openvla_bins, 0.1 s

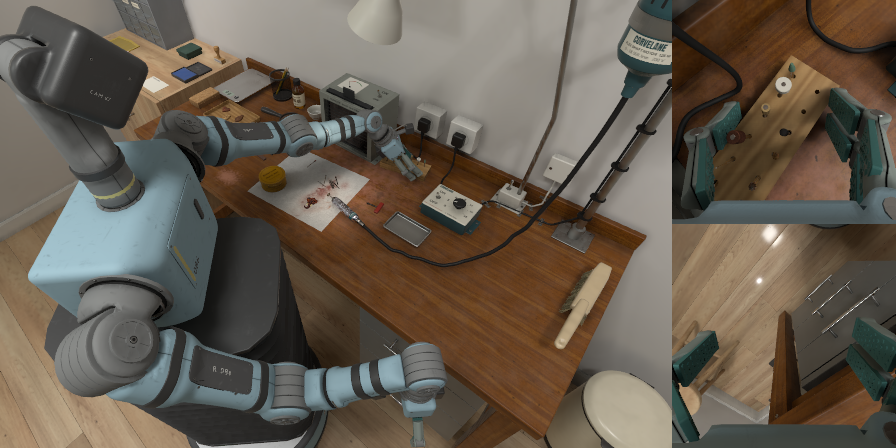R 149 372 764, 5 64 77, -6 -77 64, 120. L 244 -191 1207, 65 44 62, 9 76 -64, 85. Camera 846, -5 -64 -77

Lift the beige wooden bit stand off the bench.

128 128 128 128 128 128 255 128 128 128 128 128 128 180
